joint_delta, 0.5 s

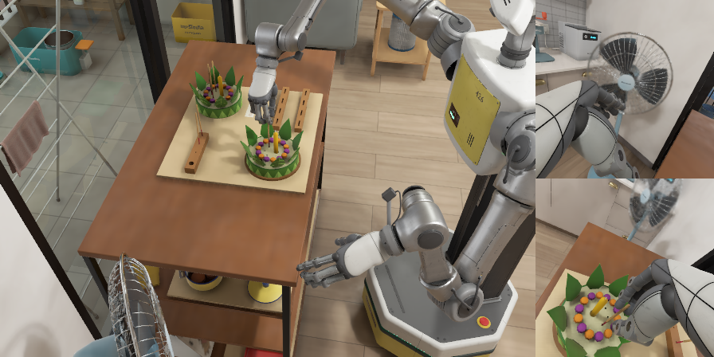R joints 98 73 -98 111 112 -40 -5, 628 -218 166, -11 0 -99, 57 82 -7, 15, tips 16 35 134, 26 66 136, 7 66 135, -10 43 71. L joints 24 24 14 136 25 -100 67, 600 341 229, 50 -53 -68, -78 -62 -9, 104, tips 9 10 133, 25 -112 135, 7 -113 135, -11 -113 131. Torso joints 690. Camera 793 961 1155, -9 -68 -73, -99 16 -3

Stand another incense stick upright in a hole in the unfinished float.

R501505504501504494497501t500500500i500500500r500500499
